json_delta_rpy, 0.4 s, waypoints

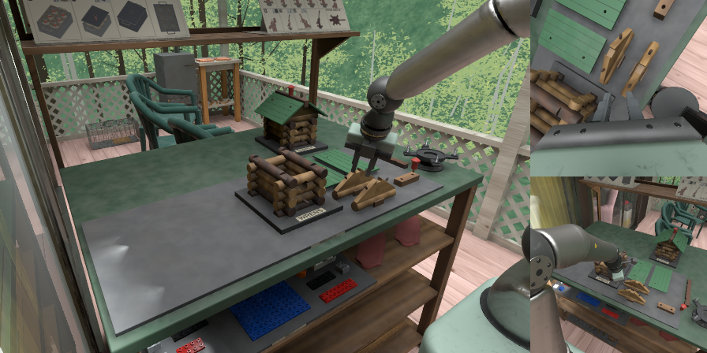R 470 -6 132, 29 -16 -94, -81 -57 -15, 26. Camera -55 643 504, 75 -50 -44, -55 -83 0

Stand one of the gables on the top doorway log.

{"arm": {"position": {"x": 42.6, "y": -43.5, "z": -11.3}, "rotation": {"roll": 7.4, "pitch": 10.0, "yaw": -20.3}}}
